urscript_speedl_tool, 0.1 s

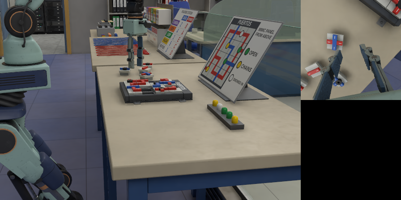R -64 286 1601, 0 100 -1, -55 -1 -83, 50. Base. Camera 1217, 0 27 96, 100 0 0

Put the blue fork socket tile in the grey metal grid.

speedl(in_tool([-0.193, -0.175, -0.001, -0.05, -0.04, -0.75]), a=5)
rq_move(163)
set_base([0.000, 0.000, 0.00])
